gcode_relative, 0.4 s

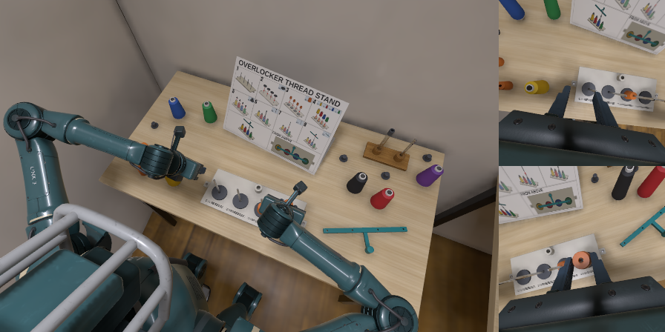R 434 -156 180, 49 0 -87, 0 -100 0, 32. L 409 143 217, 40 0 -92, 0 -100 0, 43. Base. Camera 181 -207 963, 37 24 -90, 46 -88 -5

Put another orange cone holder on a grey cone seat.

T1 G91 G1 X-0.5 Y-0.2 Z-28.6 A0.1 B0.2 C0.0 S0.0
